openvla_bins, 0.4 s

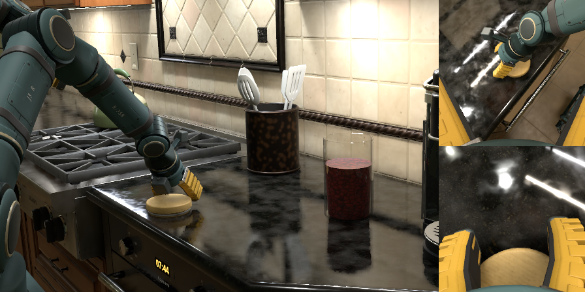R -93 106 1453, 24 64 73, 94 3 -33, 58. L -296 -154 1381, 78 63 -4, -39 43 -81, 87. Camera 439, -5 -98 -22

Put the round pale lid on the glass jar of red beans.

119 134 99 128 128 128 167 128 128 128 128 128 128 254
